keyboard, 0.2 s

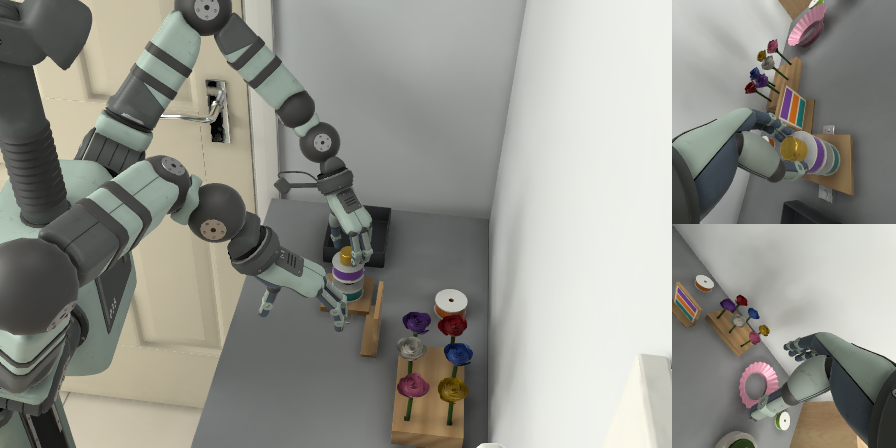R -39 807 771, 0 100 0, 100 0 -4, 81, tips 13 -10 103, 18 89 104, 3 90 105, -11 90 102. L 30 999 1103, 0 100 0, -62 0 79, 41, tips 13 -13 105, 20 -66 105, 5 -66 105, -8 -34 55. Base. Camera 1112, 1 65 76, 100 -1 0

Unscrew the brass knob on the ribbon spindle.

L> r1 e23
